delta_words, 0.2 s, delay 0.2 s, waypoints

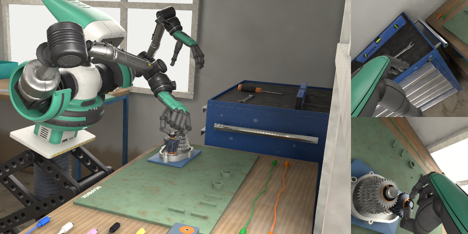R 7 336 1165, -16 95 -26, 86 0 -50, 10, tips 17 29 107, 18 63 107, 7 44 68, -10 41 60, -21 41 54. L 49 157 1608, 0 100 0, -92 0 39, 96, tips 15 12 123, 21 -106 124, 4 -106 125, -13 -107 122, -28 -104 102. Base. Camera 422, 1 23 97, 100 -5 0

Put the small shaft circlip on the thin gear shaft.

R down 3 away 1 tipaway 13 tipright 8 close 3t500501499i500497499m500500500r500500500l500500499 L left 1 tipaway 0 B500500500
